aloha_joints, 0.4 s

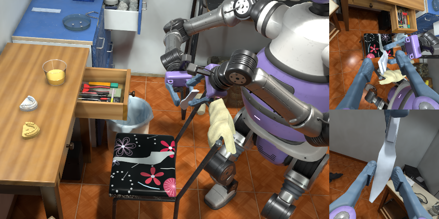R joints 23 52 -31 119 -86 20 -35, 512 -144 363, 58 81 -4, 81 -58 0, 31. L joints 79 1 -46 68 -99 92 30, 551 -85 452, -1 -62 -78, -51 -67 54, 45. Torso joints 205. Camera 1267 426 1155, -57 -49 -67, -70 71 8
[1.382, 0.018, -0.806, 1.191, -1.720, 1.602, 0.519, 0.45, 0.395, 0.902, -0.534, 2.074, -1.498, 0.350, -0.616, 0.31, 0.205]

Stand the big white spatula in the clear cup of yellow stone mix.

[1.375, 0.015, -0.811, 1.190, -1.725, 1.593, 0.518, 0.05, 0.395, 0.901, -0.534, 2.073, -1.498, 0.350, -0.617, 0.21, 0.205]
